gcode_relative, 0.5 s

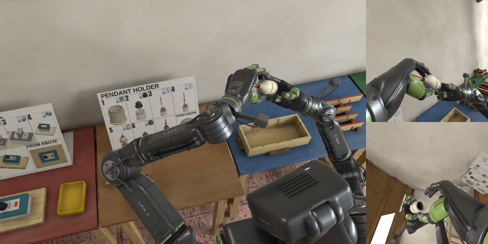R 415 -113 513, -32 72 62, 90 44 -4, 54, tips 15 12 124, 24 81 125, 6 81 125, -10 40 66, -21 39 59. L 389 -54 563, 31 -72 -62, -73 23 -64, 32, tips 15 -22 125, 24 -69 125, 5 -69 125, -10 -43 55, -22 -42 51. Base. Camera -99 252 1137, 59 -10 -80, -22 -97 -4

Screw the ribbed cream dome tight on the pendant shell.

T1 G91 G1 X-7.1 Y14.7 Z10.4 A-0.4 B-0.2 C-0.5 S54.1
T2 G91 G1 X0.0 Y0.0 Z0.0 A0.0 B0.0 C0.0 S17.1
